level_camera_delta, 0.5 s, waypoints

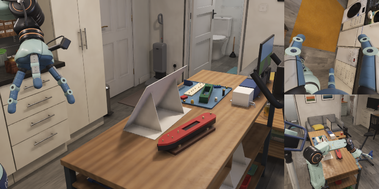R -249 257 651, 24 73 -64, -69 -33 -64, 142, tips 0 -82 147, 71 41 147, -71 41 147. Base. Camera 719, -1 37 93, 100 2 0

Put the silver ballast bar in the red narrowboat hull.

R500500500500500500500 B517572449
